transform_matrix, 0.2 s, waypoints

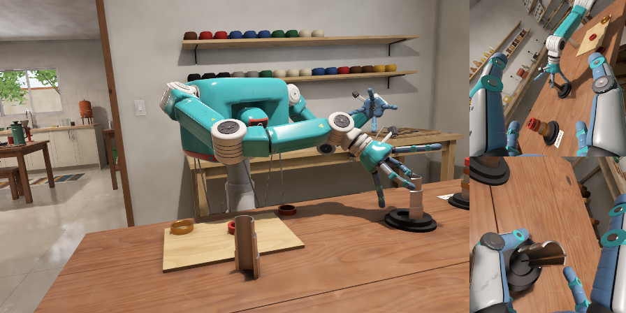R 671 -4 107, 78 22 -59, 28 -96 0, 69, tips 0 -42 123, 96 0 109, 0 41 123, -93 0 111. L 421 296 257, 39 -92 -7, -92 -38 -10, 126, tips 0 73 123, 73 0 123, 0 -73 123, -73 0 123. Base. Camera 945 -741 319, -78 60 -18, 62 78 -7
right matrix: 0.563 0.275 0.780 0.671 0.163 -0.961 0.222 -0.004 0.810 0.002 -0.586 0.107; gripper: 0.069; thumb: 0.000 -0.042 0.123; index: 0.096 0.000 0.109; middle: 0.000 0.041 0.123; ring: -0.093 0.000 0.111
left matrix: -0.068 -0.919 0.387 0.421 -0.105 -0.380 -0.919 0.296 0.992 -0.104 -0.070 0.257; gripper: 0.126; thumb: 0.000 0.073 0.123; index: 0.073 0.000 0.123; middle: 0.000 -0.073 0.123; ring: -0.073 0.000 0.123
base: 0.000 0.000 0.000

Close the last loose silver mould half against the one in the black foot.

right matrix: 0.562 0.284 0.777 0.659 0.168 -0.959 0.229 -0.009 0.810 0.002 -0.586 0.118; thumb: 0.000 -0.041 0.123; ring: -0.097 0.000 0.108
